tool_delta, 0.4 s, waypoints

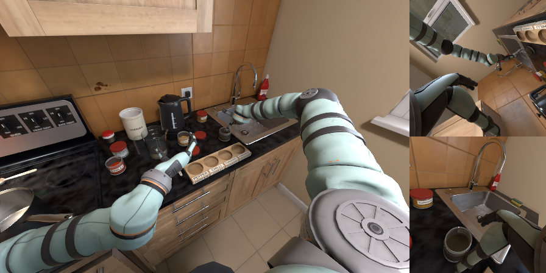R 156 469 690, -36 90 26, 59 0 81, 81, tips 13 -10 103, 18 89 104, 3 90 105. L -80 276 311, -30 4 95, -93 23 -30, 81, tips 13 10 103, 18 -89 104, 3 -89 105. Base. Camera 577, 1 62 78, 100 -2 0

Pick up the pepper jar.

R500500500t500500500i500500500m500500500 L527497510511431616500 B500500500
